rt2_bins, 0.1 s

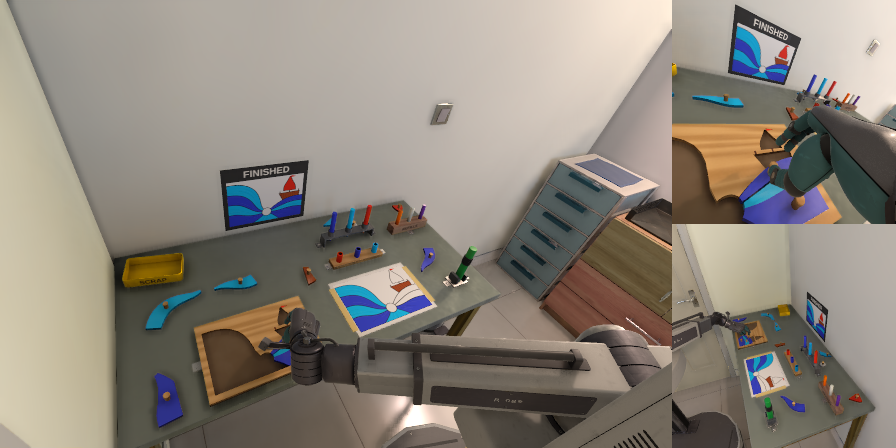R 390 541 66, 34 24 -91, 90 -37 23, 30, tips 15 25 121, 24 70 123, 6 70 123, -9 31 77, -18 31 68. Base. Camera -114 613 851, 75 -22 -62, -18 -97 14

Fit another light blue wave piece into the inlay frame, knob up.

0 128 128 128 128 128 128 172 128 128 128 128 128 128 128 128 128 128 128 128 128 128 128 128 128 128
